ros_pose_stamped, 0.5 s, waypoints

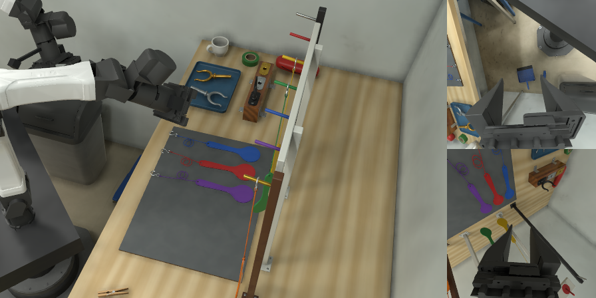R 511 -356 268, 74 -12 -66, 63 43 64, 36. L 279 34 111, -1 -38 -92, -62 73 -30, 75. Camera 136 -1046 1080, 37 51 -78, 84 -54 4
right_pose: {position: {x: 0.5109, y: -0.3557, z: 0.2679}, orientation: {x: 0.505, y: 0.758, z: 0.173, w: 0.376}}
right_gripper: {position: 0.0361}
left_pose: {position: {x: 0.2786, y: 0.0340, z: 0.1106}, orientation: {x: 0.320, y: -0.927, z: 0.183, w: 0.067}}
left_gripper: {position: 0.0750}

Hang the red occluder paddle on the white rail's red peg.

right_pose: {position: {x: 0.4962, y: -0.3011, z: 0.1526}, orientation: {x: 0.348, y: 0.910, z: 0.090, w: 0.204}}
left_pose: {position: {x: 0.2787, y: 0.0341, z: 0.1106}, orientation: {x: 0.321, y: -0.927, z: 0.183, w: 0.067}}
